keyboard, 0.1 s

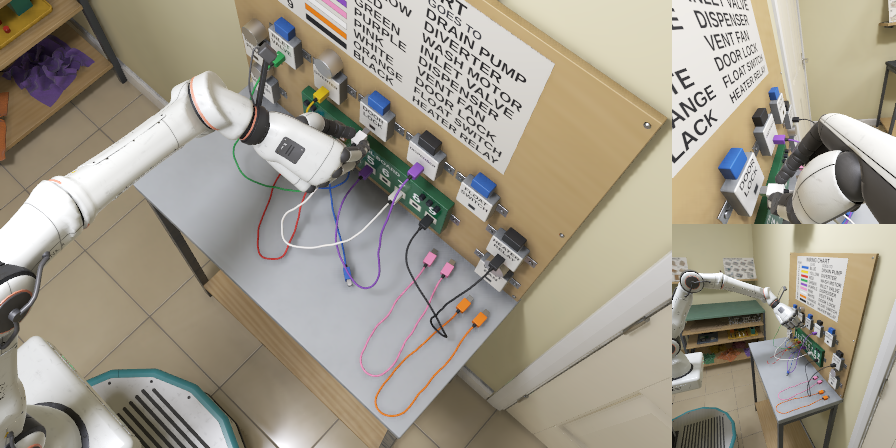R 19 1081 608, 52 71 47, 66 2 -75, 4, tips 21 47 177, 22 82 179, 9 64 89, -15 61 79, -32 60 72. Base. Camera 1368, -1 92 38, 100 1 0

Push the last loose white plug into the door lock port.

> d1 w1 e1 j1 x4
